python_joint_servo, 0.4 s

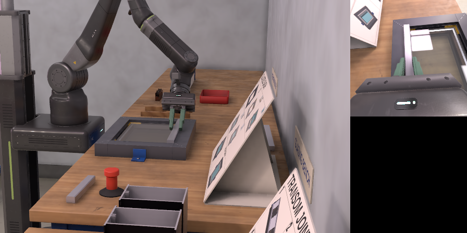R joints 16 42 88 122 -53 111, 513 -252 58, 0 -71 -71, -100 -1 1, 21. Torso joints 413. Base. Camera 730 -1944 495, -13 96 -23, 99 13 1
arm.servo_j([0.279, 0.727, 1.533, 2.122, -0.923, 1.946])
arm.gripper.move(0.021)
torso.move(0.413)
base.move(0.000, 0.000, 0.000)

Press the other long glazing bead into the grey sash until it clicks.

arm.servo_j([0.279, 0.727, 1.534, 2.120, -0.919, 1.950])
arm.gripper.move(0.036)
